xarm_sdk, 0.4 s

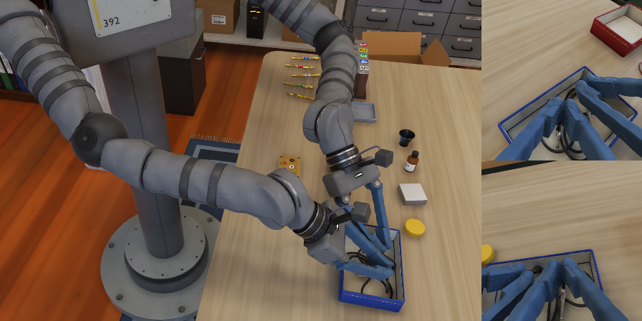R 770 153 61, 55 58 -60, 72 -69 0, 0. L 733 188 62, 78 -3 -63, -4 -100 1, 0. Camera 976 -288 742, -59 39 -70, 54 84 1
right.set_servo_cartesian([770.4, 153.3, 60.9, 179.9, -53.1, 46.5])
right.set_gripper_position(0)
left.set_servo_cartesian([732.6, 188.2, 61.8, 179.5, -50.9, -1.7])
left.set_gripper_position(0)

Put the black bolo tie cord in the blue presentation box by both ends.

right.set_servo_cartesian([783.6, 153.0, 46.2, 179.7, -53.1, 46.4])
left.set_servo_cartesian([746.3, 189.3, 46.1, 179.5, -51.0, -1.8])
